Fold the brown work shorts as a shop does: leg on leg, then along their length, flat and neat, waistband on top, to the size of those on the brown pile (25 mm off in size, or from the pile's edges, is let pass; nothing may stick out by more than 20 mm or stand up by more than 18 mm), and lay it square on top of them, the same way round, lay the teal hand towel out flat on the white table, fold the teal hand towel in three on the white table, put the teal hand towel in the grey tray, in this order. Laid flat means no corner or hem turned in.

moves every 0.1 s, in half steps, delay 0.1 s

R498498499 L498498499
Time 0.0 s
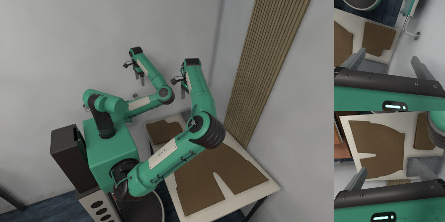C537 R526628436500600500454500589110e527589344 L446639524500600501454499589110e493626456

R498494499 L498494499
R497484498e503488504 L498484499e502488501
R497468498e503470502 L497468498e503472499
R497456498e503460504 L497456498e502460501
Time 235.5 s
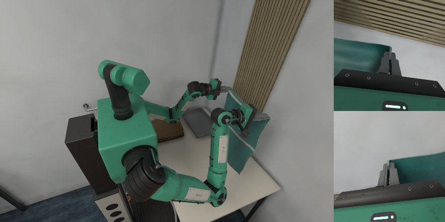C537 R610617393598514514487599495003e549693345 L588618454597514521513401505003e504687481

R552534559499500506500 L547532559497500505500
R552534554499498506500 L550534553497500505500
R552534547499498506500 L552536547497500505500
R553536536497500505500 L552538538499500506500
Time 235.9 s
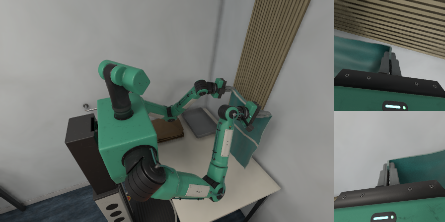C537 R622625407597518514482598494003e549692350 L600625467596519521518402507003e500688487

R554538530497500505500 L551536531499500506500e501500498
R550536526499500506500 L550534526497500505500
R547534522499500506500 L547534522497500505500
R545532518499498506500 L544532520499500506500
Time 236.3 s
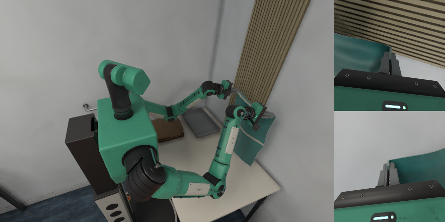C537 R634634414596523513478597492003e550690352 L612634474595523520522403508003e500688488

R542532514499498506500 L541532516499500506500
R537530512497500505500 L537530512497500505500
R532526509497500505500 L532526509497500505500
R527522506 L527522506
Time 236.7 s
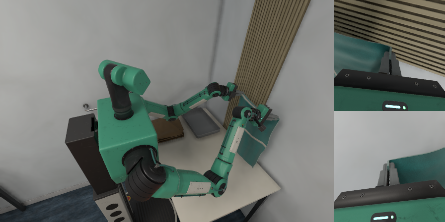C537 R644641418595527513474596490003e551688353 L621641477594528520526404510003e501686487

R524520502500500504500 L523520504498500503500
R519516499 L518518501
R510512499499500502500 L510514499500500504500
R492512493498500503500 L492510493
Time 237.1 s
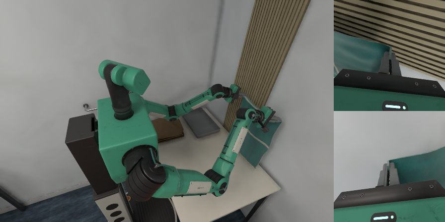C537 R649646418595530513471595490003e552687353 L627646478593530520528405511003e503685486

R473510487498500503500 L473508487498500503500
R460510485498500503500 L459512484498500503500
R454512484499500506500 L454512484498500503500
R451518482499500506500 L452518483499500506500
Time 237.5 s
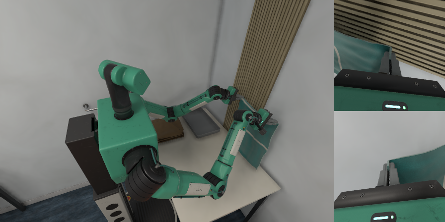C537 R643649416594533512469594488003e550690352 L621649476593533519531406512003e500688486

R449522481497500505500e474530493 L451520482498500508500e478526495
R447526480497500505500 L446526477498500508500
R443528479499500506500 L442528477499500506500
R439532477499502506500 L439530477497500505500
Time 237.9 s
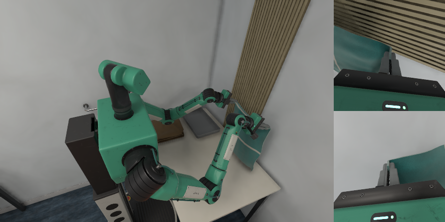C537 R632654412592537512465593487003e544697349 L610654472591537519535407513003e495694486

R438534477496502507500 L438534477496500507500
R436538476496500507500 L438540477498500508500
R438542477498500508500 L440542476499500506500
R442542477498500508500 L442542477499500506500
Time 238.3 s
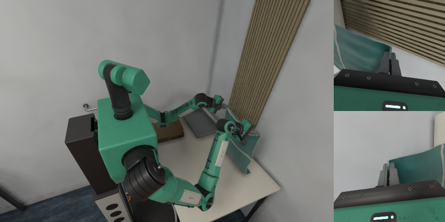C537 R618662407590541511461591485003e537705345 L596663467589541518539409515003e486701486

R445542479496500507500 L444542478498500508500
R447542480496500507500 L447542480498500508500
R449540481499500506500 L451540482498500508500
R455538482499500506500 L455538482498500508500e465524489
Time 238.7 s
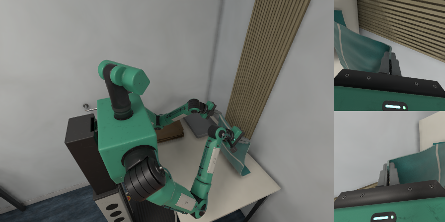C537 R606672403588546511456588484003e528712339 L584672463587546517544411516003e475707485

R459536484496502507500 L460536482496500507500
R465532485497502505500 L465534485497500505500
R470530488500500504500 L469528490499500506500
R481516494 L481516494
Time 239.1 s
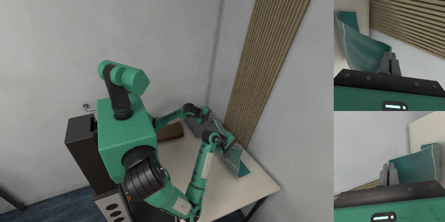C537 R598680399586549509453586483003e521716335 L576680459585550516548414518003e467712484

R492504498499500502500
hold
hold
hold
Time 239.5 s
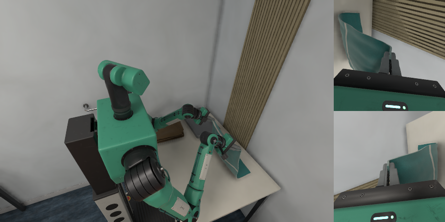C537 R597681399586551509452586482003e519717333 L575681459584551516549414518003e465713484

hold
R497498496 L497498496
L498498495
R499498497
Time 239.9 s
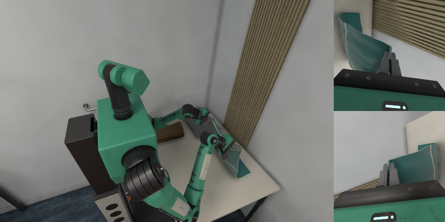C537 R597681399586550509452586482003e519717333 L575681459584551516549414518003e465713483

hold
hold
hold
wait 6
R489508496499500502500 L489508496
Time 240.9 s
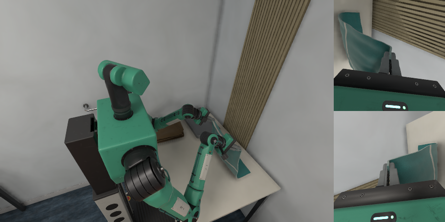C537 R597681399586550509452586482003e519717333 L575681459584551516549414518003e465713483

R480518491 L479518493499500502500
R472524489498500503500 L472524489498500503500
R468528487 L470526488498500503500
R467534486500500504500 L467534489499500506500
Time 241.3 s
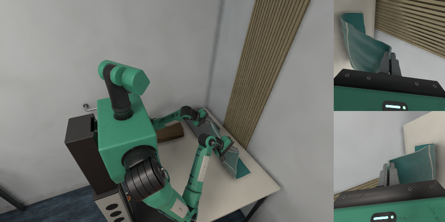C537 R593685398585552509450585482003e515719331 L571685457584552516550415518003e461714483

R464536487499500506500 L463538488499500506500
R460540485497500505500 L459540486499500506500
R459544484497500505500 L458544486499500506500
R456546485498500508500 L456546485497500505500
